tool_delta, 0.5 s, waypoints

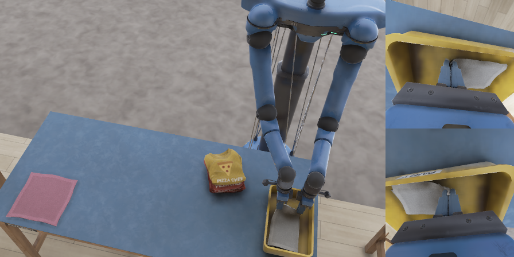R 447 1640 886, 1 99 -17, 22 16 96, 6. L 545 1641 864, -10 98 -14, -21 -16 -96, 7. Base. Camera 1691, 1 77 64, 100 -1 0

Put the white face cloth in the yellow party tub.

R500503502499500500498 L500496503501501500498 B500500500
